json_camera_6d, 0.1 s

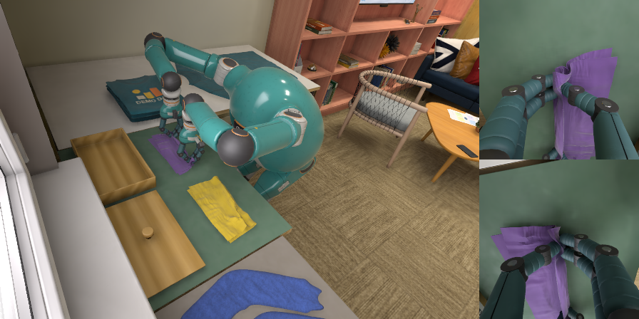R -282 -105 1179, -14 76 63, 85 -23 47, 0, tips 0 -6 143, 12 9 145, -12 9 145. L -187 -2 1076, -15 76 63, -85 23 -48, 0, tips 0 8 144, 12 -7 145, -12 -8 146. Base. Camera 724, 14 -76 -64
{"right": {"position": [-0.282, -0.105, 1.179], "rotation": [-0.509, -0.604, 0.613, 0.848, -0.234, 0.475], "gripper": 0.000, "thumb": [0.000, -0.006, 0.143], "index": [0.012, 0.009, 0.145], "middle": [-0.012, 0.009, 0.145]}, "left": {"position": [-0.187, -0.002, 1.076], "rotation": [0.509, 0.605, -0.613, -0.847, 0.226, -0.481], "gripper": 0.000, "thumb": [0.000, 0.008, 0.144], "index": [0.012, -0.007, 0.145], "middle": [-0.012, -0.008, 0.146]}, "base": [0.000, 0.000, 0.000]}

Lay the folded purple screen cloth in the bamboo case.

{"right": {"position": [-0.284, -0.109, 1.174], "rotation": [-0.510, -0.602, 0.614, 0.847, -0.228, 0.480], "gripper": 0.000, "thumb": [0.000, -0.001, 0.141], "index": [0.012, 0.003, 0.143], "middle": [-0.012, 0.004, 0.143]}, "left": {"position": [-0.189, -0.006, 1.071], "rotation": [0.509, 0.603, -0.614, -0.846, 0.219, -0.486], "gripper": 0.000, "thumb": [0.000, 0.002, 0.141], "index": [0.012, -0.001, 0.144], "middle": [-0.012, -0.001, 0.144]}, "base": [0.000, 0.000, 0.000]}
